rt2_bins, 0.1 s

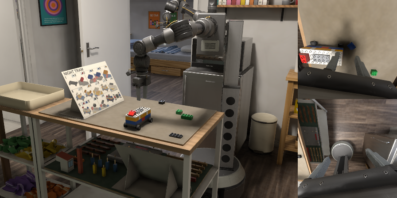R 404 -216 351, 0 0 -100, 0 -100 0, 110. L 398 614 137, 0 0 -100, -41 -91 0, 47. Base. Camera -14 2231 637, 21 -93 -29, -97 -22 0

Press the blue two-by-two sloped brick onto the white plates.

0 128 128 128 128 128 128 0 128 124 118 127 128 101 147 128 128 128
